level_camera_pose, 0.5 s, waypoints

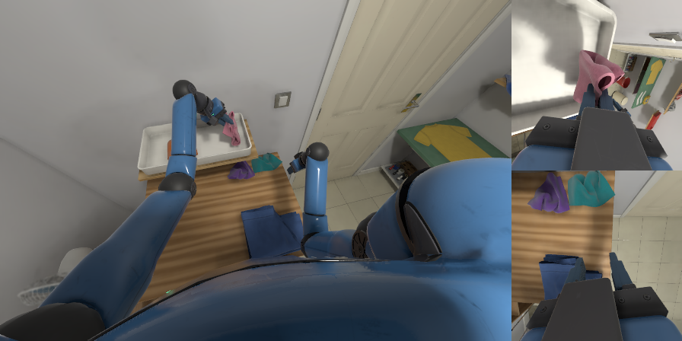R 188 685 456, -14 94 31, 91 0 42, 47. L -117 513 583, 52 81 26, 80 -57 19, 12. Base. Camera 1749, 0 84 55, 100 0 0
R547671364486594531591500542047 L471628396552581526580443519012 B500500500

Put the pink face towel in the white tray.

L470631397555580523578441521007
